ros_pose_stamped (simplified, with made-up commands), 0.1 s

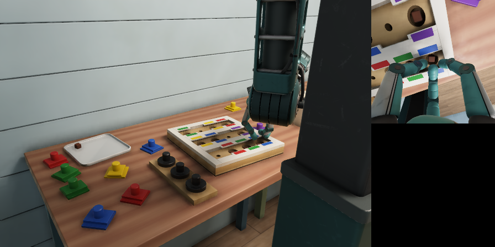R 302 -205 53, -1 -6 -100, -70 -71 5, 19, tips 0 -22 152, 18 11 153, 9 -5 135. Base. Camera -286 366 411, 82 -43 -37, -46 -89 0
pose: {position: {x: 0.3022, y: -0.2047, z: 0.0527}, orientation: {x: 0.926, y: -0.377, z: 0.006, w: 0.029}}
gripper: {position: 0.0186}
thumb: {thumb_x: 0.0000, thumb_y: -0.0218, thumb_z: 0.1522}
index: {index_x: 0.0183, index_y: 0.0106, index_z: 0.1527}
middle: {middle_x: 0.0085, middle_y: -0.0049, middle_z: 0.1355}
base: {forward: 0.0000, left: 0.0000, turn_left: 0.000}

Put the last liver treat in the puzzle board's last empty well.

pose: {position: {x: 0.3028, y: -0.2033, z: 0.0532}, orientation: {x: 0.926, y: -0.377, z: 0.003, w: 0.001}}
gripper: {position: 0.0188}
thumb: {thumb_x: 0.0000, thumb_y: -0.0217, thumb_z: 0.1522}
index: {index_x: 0.0184, index_y: 0.0110, index_z: 0.1528}
middle: {middle_x: 0.0086, middle_y: -0.0053, middle_z: 0.1353}
base: {forward: -0.0001, left: 0.0000, turn_left: 0.000}
